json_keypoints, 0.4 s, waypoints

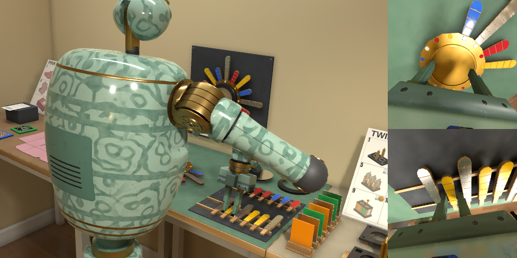R 292 -218 24, -25 0 -97, 2 -100 0, 24. L 443 142 28, 0 0 -100, -95 -30 0, 81. Base. Camera -728 -812 667, 76 56 -31, 60 -80 5
{"right": {"points": [322.7, -218.1, 140.1, 291.8, -196.6, 24.0, 292.5, -240.4, 24.0]}, "left": {"points": [443.2, 141.3, 147.9, 395.1, 126.9, 27.9, 491.0, 156.8, 27.9]}, "base": [0.0, 0.0, 0.000]}

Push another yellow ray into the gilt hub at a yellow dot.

{"right": {"points": [321.9, -218.0, 140.5, 291.6, -208.5, 24.4, 291.9, -228.5, 24.4]}, "left": {"points": [442.8, 140.8, 147.4, 391.5, 126.7, 27.3, 494.0, 157.8, 27.6]}}
